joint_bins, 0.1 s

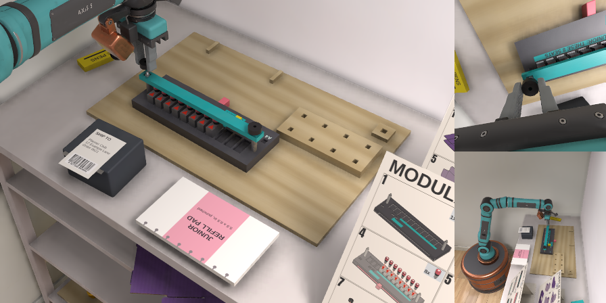R joints -5 14 85 0 81 -165, 796 59 940, 0 0 -100, -18 -98 0, 26. Camera -62 -721 1820, 59 39 -71, 55 -84 -1

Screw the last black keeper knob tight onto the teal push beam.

128 128 130 128 126 128 43
